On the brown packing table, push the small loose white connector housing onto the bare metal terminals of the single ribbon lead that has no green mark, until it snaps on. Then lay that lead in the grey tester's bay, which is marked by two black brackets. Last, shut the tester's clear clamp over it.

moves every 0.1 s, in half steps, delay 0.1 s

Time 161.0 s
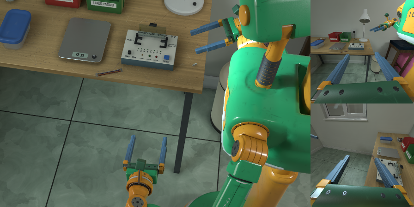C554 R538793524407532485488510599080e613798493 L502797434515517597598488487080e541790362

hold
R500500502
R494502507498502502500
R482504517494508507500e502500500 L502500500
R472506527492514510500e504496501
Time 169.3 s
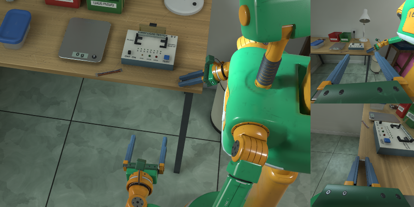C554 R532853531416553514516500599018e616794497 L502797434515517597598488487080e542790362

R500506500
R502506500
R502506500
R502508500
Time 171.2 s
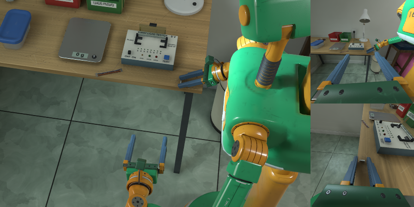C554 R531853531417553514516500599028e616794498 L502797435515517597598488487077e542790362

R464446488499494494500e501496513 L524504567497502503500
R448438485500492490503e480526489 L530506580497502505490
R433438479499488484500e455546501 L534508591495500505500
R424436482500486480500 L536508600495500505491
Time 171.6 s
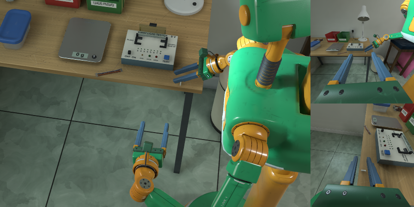C554 R526844529418557510512499599028e617793500 L506798447515520597599490486059e541793365

R417430486501484478500 L539508605495500505500
R417428496501484478500 L539508605495500505490
R421428505501482478500 L541506605495502505500
R425430515501482478500 L541504605496502507494
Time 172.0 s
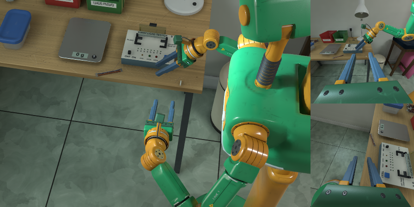C554 R507827525429571502500497600031e597801514 L514801471515525596599493486039e536798375

R427426527501482478500 L541506605496500507500
R431426536500482480500 L540506601495500505500
R435428545498482479500 L542506601495500505500
R438432550498484481500 L540506601495500505500
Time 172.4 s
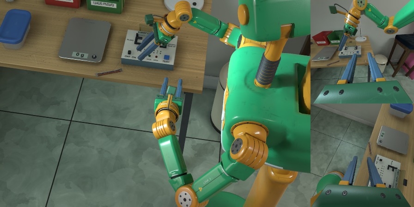C554 R492813531443582495487497599031e570790533 L522803494515529594599496485033e531801393

R442434553499484484500 L538506598495500505500
R451444545501486486500 L533506583495502505500
R467462528500490492500 L525504555
R481478512501494496500 L516502528499500504500
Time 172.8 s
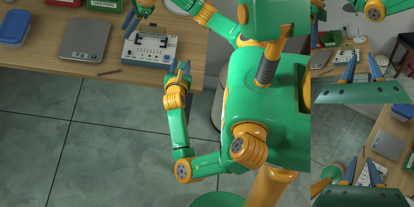C554 R480800543457590489476500597031e547771534 L529804515516534593599499484033e532800412

R493490503 L508500510
hold
hold
hold
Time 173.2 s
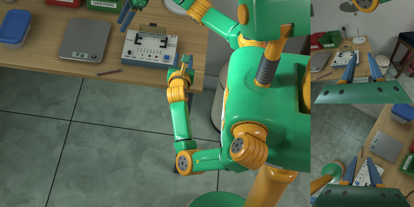C554 R477797545460591489474501597031e543766532 L531805519515534593599500484033e533800416

hold
R501500494 L503500497
L503500495
hold
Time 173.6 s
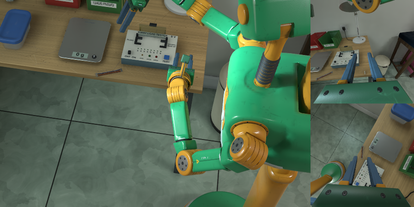C554 R477797545459591489474500597031e543766532 L531805519515534593599500484033e533800416

R503498495
hold
R503500497
R503502497 L502500498
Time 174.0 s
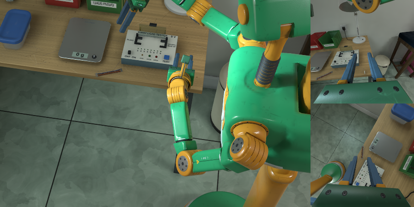C554 R477797544459591489474500597031e543766532 L531805519515534593599500484033e533800416

R503510497e497512497 L502508498e500508502
R503520497e497524497 L503520497e498522502
R502532498e497534497 L501534496e498534502
R502542498e500542500 L500544498e500540502
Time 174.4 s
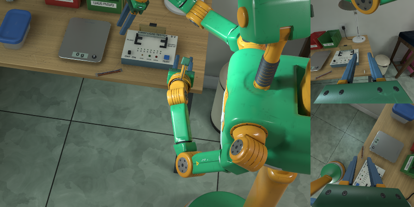C554 R477801544459591489474500596031e543769532 L531808518515534593599500484033e533802416

R503552497e502548500 L500552498e502544500
R503552497e502548500 L502550498e502544500
R502544498e500544500 L503546497e500542500
R502540498e498542500 L503542497e500540502
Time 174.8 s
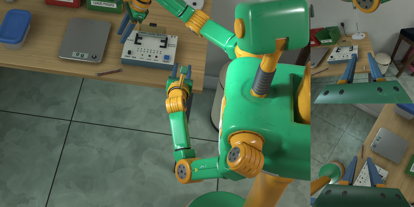C554 R477811544459591489474500596031e543779532 L531819519515534593599500484033e533811415

R503540497e498542500 L500542498e500540502
R503542497e500544500 L500542498e500542502
R503542497e498542500 L502542498e500542502
R502542498e498544500 L503542497e500542502
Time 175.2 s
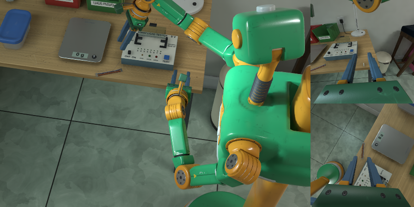C554 R477820544459591489474500596031e543788532 L531828519515534593599500484033e533820415

R503542497e498542500 L502542498e500542502
R503540497e498542500 L500540498e500542502
R502542498e498542500 L502542498e500542502
R502540498e498542500 L503540497e500542502
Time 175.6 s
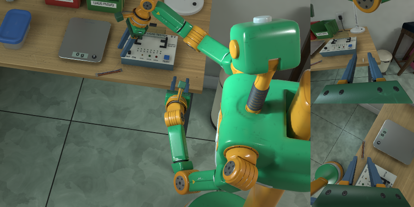C554 R477829544459591489474500597031e543797532 L531837519515534593599500484033e533830415

R503542497e500542500 L501542496e500542502
R501540496e498540500 L500540498e498540502
R502536498e496538499 L502536498e497540503
R502526498e496532499 L502526498e495536505
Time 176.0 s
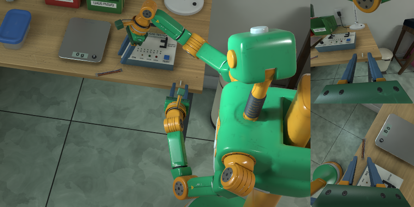C554 R477838544459591489474500596031e543806532 L531846519515534593599500484033e533839415

R503514497e496518499 L500514498
hold
hold
hold
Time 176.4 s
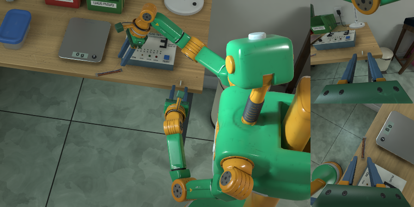C554 R477841544459591489474500597031e543810532 L531848519515534593599500484033e533844416

hold
L502500498
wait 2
R492514498502500500496 L505504513500500500496
R482526498 L507508526
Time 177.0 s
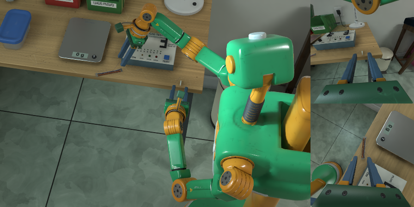C554 R477841544459591489474500597031e543811532 L531848519515534593599500484033e533844416

R486520497 L506506522e489486514
R497506497 Le470478498
Le463474490
R497508497500500500495 L505502505e475478501
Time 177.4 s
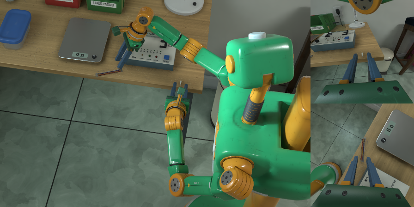C554 R474845544459591489474500596027e541811531 L532849523515534593599500484029e530841418

R484530497 L508510528500500498497
R476542497 L509514543500498498497
R480536496 L507512536
R491520496 L504508519
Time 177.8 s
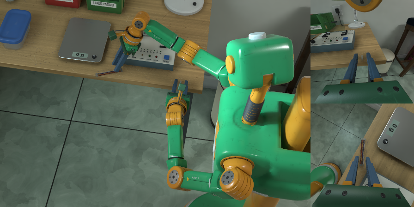C554 R471851544460591488474501596022e539811529 L533852529515534593599499485026e529838422

R499508496 L503502505
hold
hold
hold
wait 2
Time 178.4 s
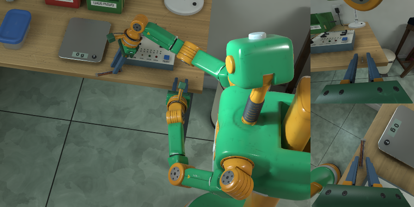C554 R470853544459591489474500596022e538811528 L533852531514534593599499485026e530837425

L502498498
R503498497
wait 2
L502500498
R503502497 L502504498
R503504497 L502506498
R503504497 L502506498
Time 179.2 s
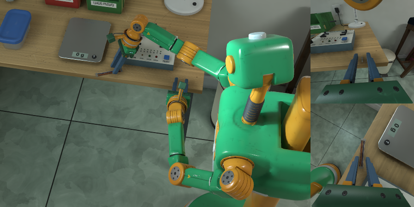C554 R470853544459591489474500596022e538812528 L533853531514534593599499485026e530837425

R503504497 L502504500
R505506497 L502504500
R505506497 L502506498
R502504498 L502506498
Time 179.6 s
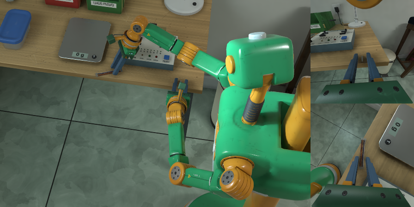C554 R470855544459591489474500596022e539812528 L533854532514534593599499485026e531837425

R503506497 L502506498e493492503
R503508497 L502506500
R502500498 L500498498e503502503
L500496498
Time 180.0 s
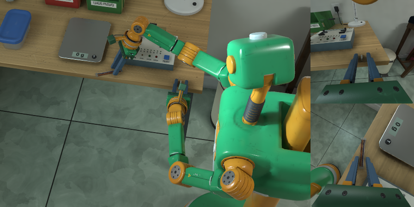C554 R470855544459590489474499596022e539813528 L533855532514534593599500485026e530836425

hold
hold
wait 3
L500502498500502502500
L500504498
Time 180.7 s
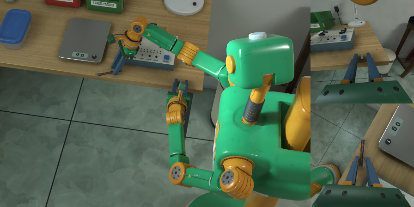C554 R470855544459591489474500596022e539812528 L533855532514534593599500485026e531837425

L502504498
L502506500
L502500498500500500500
hold
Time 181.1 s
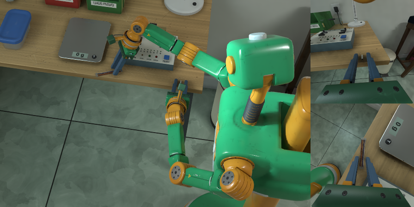C554 R470855544459591489474500596022e539812528 L533855532515534593599500484026e531837426

hold
hold
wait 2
R502500498500500500479 L500500498500500500474
hold
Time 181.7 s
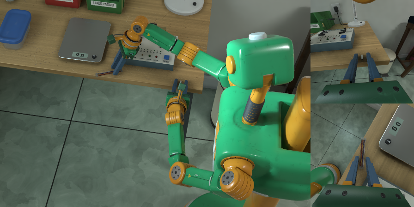C554 R470855544459591489474500596022e539812528 L533855532515534593599500484024e531837426

hold
L502500498
hold
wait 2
R502490498 L502488498
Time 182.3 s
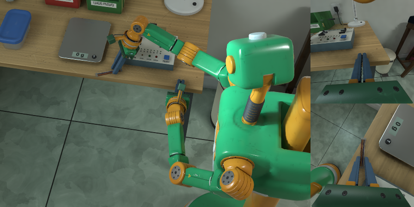C554 R470855544459591489474500596013e539812528 L533855532515534593599500484003e531837426

R504476499 L502474498500502502500
R507458497 L501456496501502504500
R509446496 L501442494502502509500
R518440494498506502500 L497436487504504521500
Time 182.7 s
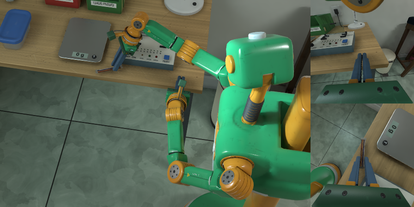C554 R470849544459591489474500596013e539810528 L533849532515535593599502483003e529836426

R529442490493512503500 L491436484505508536500
R551442482485524503500 L488440481504510546500
R575440475479534504500e564518543 L486444481504510548500e465460492
R588442470476538505500e583506551 L486446479506510550500e465458490
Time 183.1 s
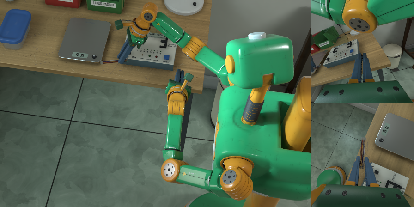C554 R478836542455589489487506599013e543810533 L530836528511536593593529478003e524831425

R589446468475538503500e590486546 L486448479505510552500
R587444468473538502500e598468540 L486450479505512552500
R582446469473536502500e600458530 L484458480505512552500
R567458474479530502500 L484464480505510552500
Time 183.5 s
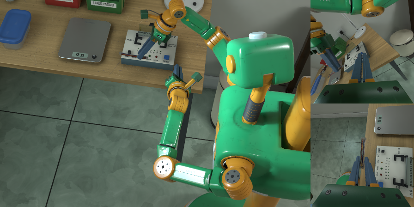C554 R494826537449585489511520597013e563808543 L527826525505537593577558473003e517822422

R547472481484520501500 L484470478505510552500
R523486489 L484476478505510552500
R508494493496502499500 L484480480505512552500
L486486481503512552500
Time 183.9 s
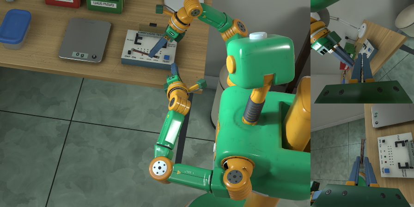C554 R504819533446583487525531592013e576801545 L523819520498534594543585470003e513816418

L486490481503510554500e487476477
L486494479505510552500e489482475
L488496481504510548500e491486476
L486500489503508542500
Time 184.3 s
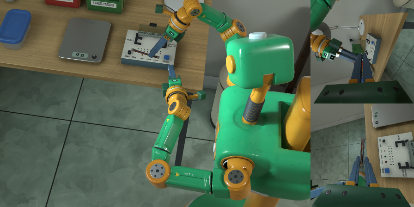C554 R504819533446583487526531592013e576801545 L520817517493530595509595470003e511812413

R502500498 L485504501503508533500
L484506517500504518500
L485506530
L490506528
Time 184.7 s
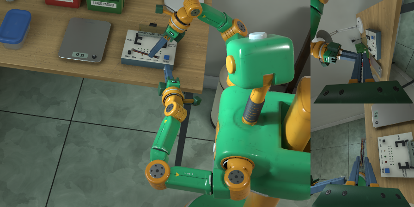C554 R504819533446583487526531592013e576801545 L516818518491527596485595472003e510810411

L494504519
L496502507
L500500500502500500500
hold
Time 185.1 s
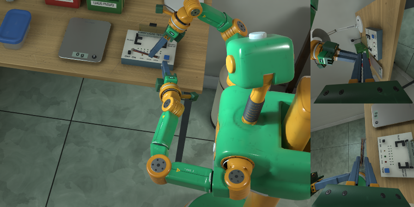C554 R504819533446583487526531592013e576801545 L515819522491527596485595471003e511810415

L502498498
hold
hold
hold
L496500501
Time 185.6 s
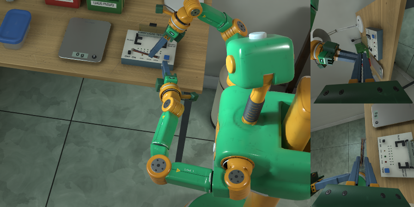C554 R504819533446583487526531592013e576801545 L515818522491527596484595472003e511810415

L489500504
L487500505
L489500504500500502500
L494500501
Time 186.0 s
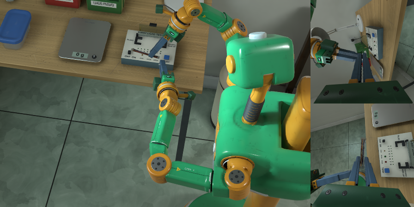C554 R504819533446583487526531592013e576801545 L513818523491527596484595472003e511809416

hold
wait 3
L500500498
hold
hold
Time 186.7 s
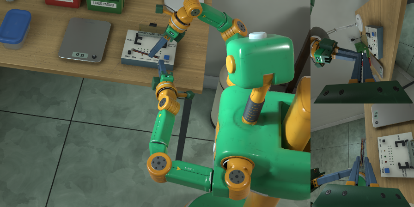C554 R504819533446583487526531592013e576801545 L511819524491527596484595472003e511808416

hold
L507502506
L513506517
L513510523
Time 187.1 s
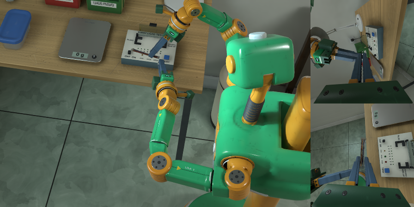C554 R504819533446583487526531592013e576801545 L512819525491527596484595472003e511808417

L513510525
L509508524500500502500
L506506520
L502504511
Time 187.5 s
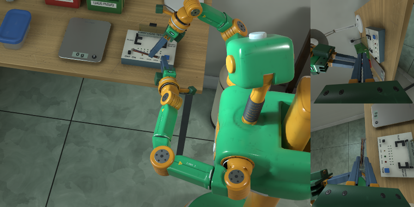C554 R504819533446583487526531592013e576801545 L514821531491528596483594471003e514810422

hold
hold
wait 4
L501498496
L501496496
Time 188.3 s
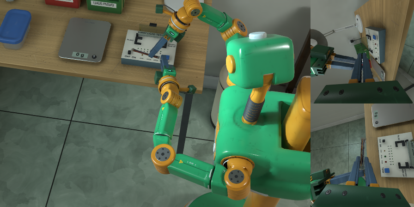C554 R504819533446583487526531592013e576801545 L514822532491527596483594471003e514810424

hold
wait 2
L500500498
L498500498e498488500
L496500499e499488504
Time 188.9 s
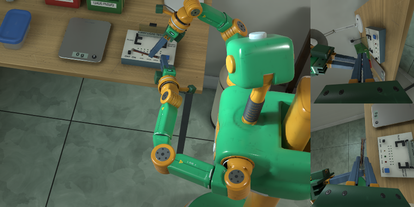C554 R504819533446583487526531592013e576801545 L514821532491527596483594471003e514810424

L494500499
L496498499
L496498499
L494500501
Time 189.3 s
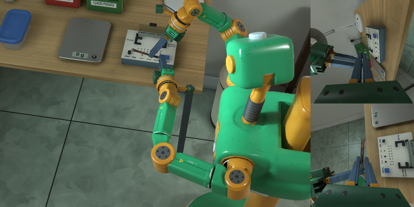C554 R504819533446583487526531592013e576801545 L512821532491527596483594471003e514808424

L494500501
L503500497
hold
hold
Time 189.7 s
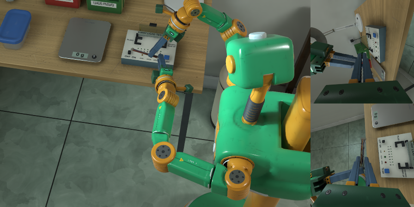C554 R504819533446583487526531592013e576801545 L511821532491527596483594471003e514807424

hold
hold
hold
R500498498500500500515
R500498498500500500506
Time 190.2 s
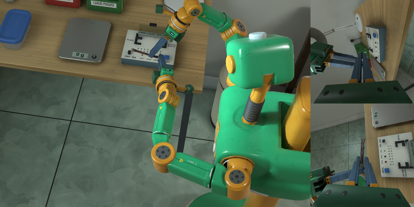C554 R504819533446583487526531592013e576801545 L512821532491527596483594471003e514808424

hold
R505506497
R508510493e554448495
R508508493502500500500e551438493
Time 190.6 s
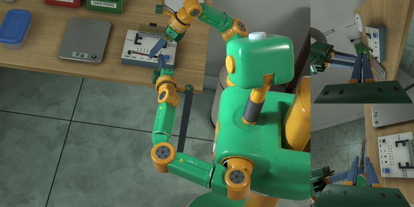C554 R505820533446583487526531592019e577801545 L512821532491527596483594471003e514808424

R506504493e528464494
R503502497500500502500e513488497
hold
hold
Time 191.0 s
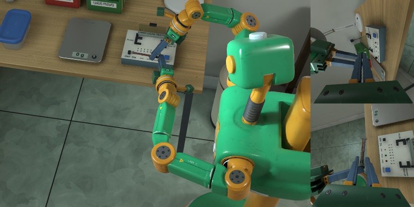C554 R505822532446583487525531592019e584792544 L512821532491527596483594471003e514808424

hold
R503498497500500500481
hold
hold
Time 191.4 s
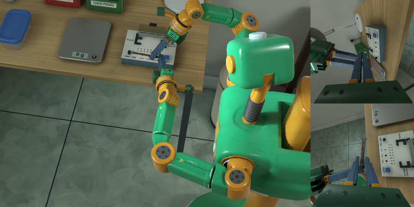C554 R506821532446583487525531592014e584792544 L512821532491527596483594471003e514808424

R500500498
hold
hold
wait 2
R500496498503504505500
